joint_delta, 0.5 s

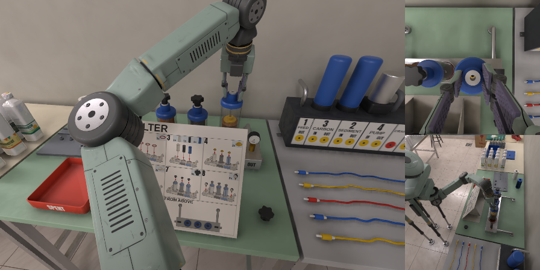R joints -34 109 65 84 87 102 -45, 801 -105 287, 34 -5 -94, -14 -99 0, 33. Torso joints 600. Base. Camera 243 -1 543, 79 -1 -61, -1 -100 0

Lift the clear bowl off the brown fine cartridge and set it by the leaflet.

R567610480312465571581491 B500500500
